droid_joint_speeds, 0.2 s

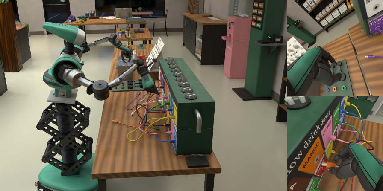R joints 77 46 -55 94 37 -107 135, 622 -303 201, 51 15 -85, -6 -98 -21, 4, tips 15 32 125, 16 57 127, 7 45 63, -11 43 56, -23 42 50. L joints 99 83 -69 123 73 -84 49, 472 327 265, 0 1 -100, -98 -18 0, 13, tips 15 -27 124, 15 -67 126, 7 -44 74, -10 -40 66, -21 -39 59. Torso joints 226. Base. Camera 309 -2095 875, 12 93 -36, 99 -13 -2

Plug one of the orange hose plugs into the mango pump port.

[0.05, -0.05, 0.00, -0.17, -0.03, 0.07, -0.09, 1.00, 0.008, 0.000, 0.004, 0.005, 0.000, 0.003, 0.000, 0.000, 0.000, 0.000, 0.000, 0.000, 0.000, 0.000, 0.000, 0.00, 0.01, 0.00, 0.01, 0.00, 0.00, 0.00, 0.86, 0.000, 0.000, 0.000, 0.000, 0.000, 0.000, 0.000, 0.000, 0.000, 0.000, 0.000, 0.000, 0.000, 0.000, 0.000, 0.000, 0.000, 0.000, 0.00]
